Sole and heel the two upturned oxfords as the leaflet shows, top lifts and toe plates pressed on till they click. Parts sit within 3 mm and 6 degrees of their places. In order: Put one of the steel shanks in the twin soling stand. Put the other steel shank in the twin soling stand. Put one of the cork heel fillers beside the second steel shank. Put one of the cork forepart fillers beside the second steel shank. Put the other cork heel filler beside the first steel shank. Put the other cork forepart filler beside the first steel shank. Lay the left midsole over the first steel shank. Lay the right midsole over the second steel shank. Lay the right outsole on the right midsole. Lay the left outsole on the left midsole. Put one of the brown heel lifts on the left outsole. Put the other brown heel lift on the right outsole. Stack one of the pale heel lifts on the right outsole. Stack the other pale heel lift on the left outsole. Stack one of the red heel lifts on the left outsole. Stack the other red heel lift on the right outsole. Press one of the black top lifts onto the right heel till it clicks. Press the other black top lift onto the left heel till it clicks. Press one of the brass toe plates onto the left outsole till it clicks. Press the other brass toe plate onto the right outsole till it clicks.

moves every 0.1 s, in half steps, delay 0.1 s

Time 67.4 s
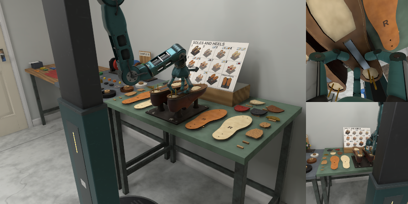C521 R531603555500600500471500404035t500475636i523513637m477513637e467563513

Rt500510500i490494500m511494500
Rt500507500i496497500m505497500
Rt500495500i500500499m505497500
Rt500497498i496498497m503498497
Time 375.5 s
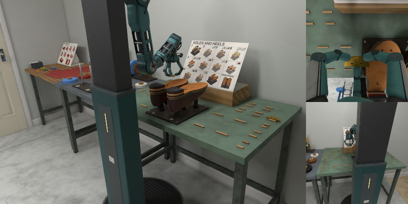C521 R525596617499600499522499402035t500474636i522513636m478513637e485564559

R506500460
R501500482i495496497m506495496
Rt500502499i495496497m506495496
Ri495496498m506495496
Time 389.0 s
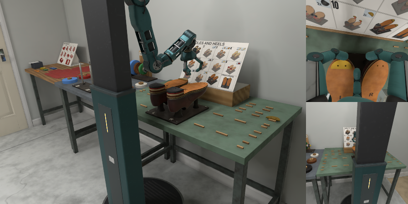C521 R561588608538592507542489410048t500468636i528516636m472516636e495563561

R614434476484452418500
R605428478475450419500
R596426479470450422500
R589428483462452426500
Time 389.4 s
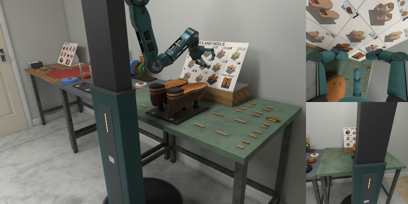C521 R583575604576563516553455428048t500468636i528516636m472516636e496563560

R582434484455452430500
R574442485449450434500
R567452487444450439500
R563464486438450443500
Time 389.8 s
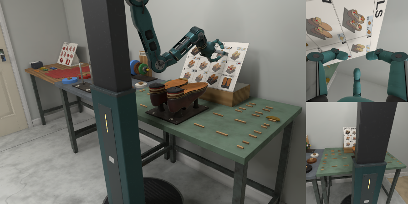C521 R601560600590527533538414467048t500468636i528516636m472516636e501562560

R561478485434450450500
R559492478429450457500
R559506472426450463500
R557518463423450470500
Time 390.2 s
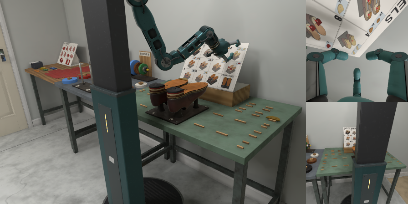C521 R616554597579518558501404528048t500468636i528516636m472516636e514557559

R556526452421450478500
R554534439419450484500
R553538424419448490500
R547538408419448498500
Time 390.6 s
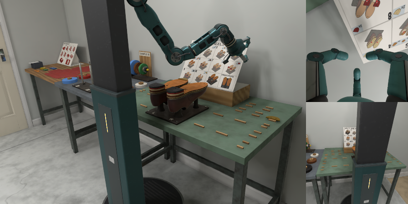C521 R628561586560544567469436570048t500468636i528516636m472516636e529549556

R542534391417448504500
R534528376417448510500
R527518366420448515500
R519504357425448521500
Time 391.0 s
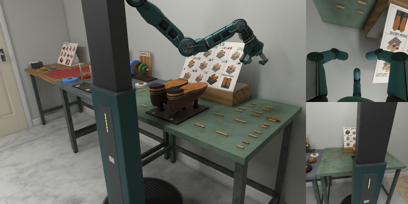C521 R635569561533581548441479578048t500468636i528516636m472516636e544536550

R511492357430450524500
R501482368440456524500
R496480392452464521500
R495484427468476515500
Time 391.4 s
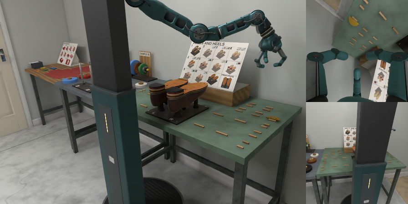C521 R637568534509598516420498561048t500468636i528516636m472516636e553524544

R496488457481486509500
R499496483491494503500
hold
hold
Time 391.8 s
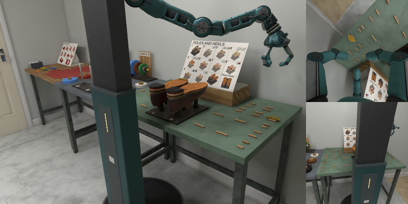C521 R636566523500600500413500550048t500468636i528516636m472516636e556518542

R499500502500500500500
hold
R499506502e500506500
R499516502e500516500
R500526500e500526500
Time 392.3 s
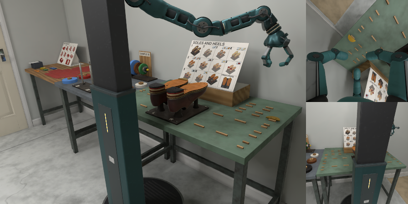C521 R636567523500600500413500550048t500468636i528516636m472516636e556519542

R500534500e500536500
R500542500e500540500
R500552500e500542500
R500548500e500540500
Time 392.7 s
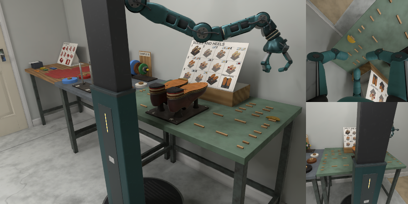C521 R636573523500600500413500550048t500468636i528516636m472516636e556525542

R500540500e500540500
R500538500e500540500
R500538500e500540500
R500540500e500540500
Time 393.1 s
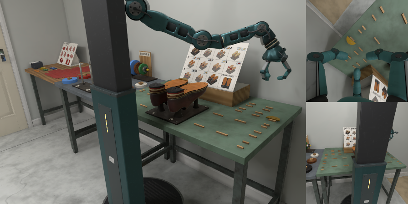C521 R636583523500600500413500550048t500468636i528516636m472516636e556534542

R500538500e500540500
R500540500e500542500
R500544500e500544500
R499542502e500544500
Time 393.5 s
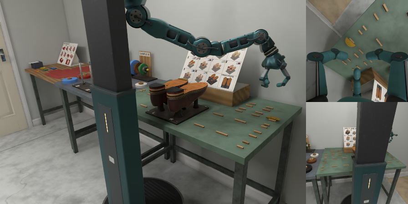C521 R636593523500600500413500550048t500468636i528516636m472516636e556545542

R499542502e500544500
R500544500e500544500
R498546499e500544500
R500540500e500540500
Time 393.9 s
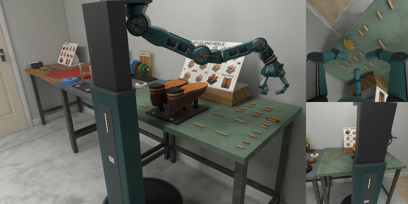C521 R636601523500600500413500550048t500468636i528516636m472516636e556552542

R500540500e500540500
R500540500e500542500
R500540500e500542500
R500540500e500542500
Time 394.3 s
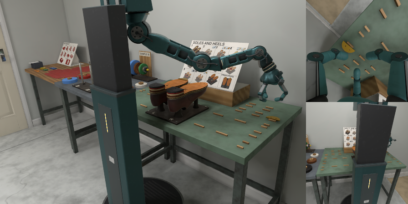C521 R636611523500600500413500550048t500468636i528516636m472516636e556563542

R500542500e500542500
R498542499e500542500
R500540500e500540500
R500536500e500540500
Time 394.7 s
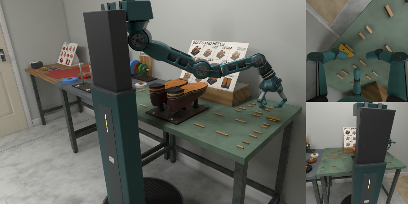C521 R636620523500600500413500550048t500468636i528516636m472516636e556572542

R499528502e502540501
R499518502e502530501
R500510500
hold
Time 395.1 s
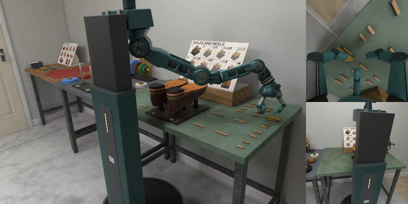C521 R636625523500600499413500550048t500468636i528516636m472516636e556578542

hold
hold
hold
B502500500
B512500500
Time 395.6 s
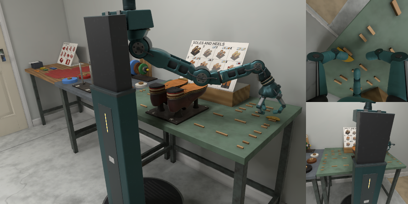C521 R636625523500600500413500550048t500468636i528516636m472516636e556578542

B527500500
B539500500
B539500500
B527500500
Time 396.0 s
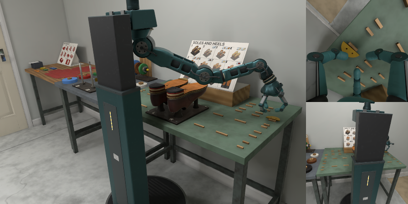C521 R644625531500600500414501550048t500468636i528516636m472516636e566578552

hold
hold
hold
hold
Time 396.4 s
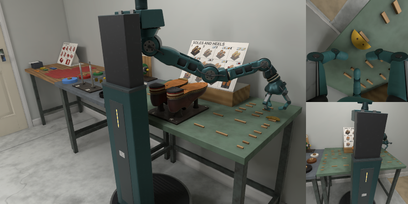C521 R647625534500600500414500550048t500468636i528516636m472516636e567578553

hold
R505504506
hold
hold
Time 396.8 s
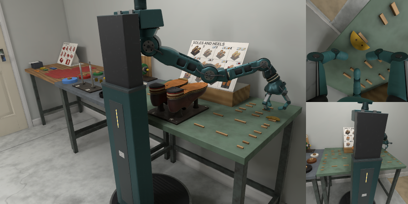C521 R648626534500600499413500550048t500468636i528516636m472516636e567578553

hold
hold
R502504492500496500500
R502506480500494500500
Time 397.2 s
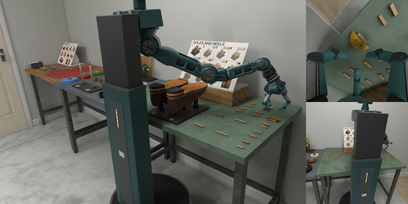C521 R647626534500600499413500550048t500468636i528516636m472516636e567578553

R500518465502490501500
R500534458502488501500
R501540471500492500500
R502536486500496500500
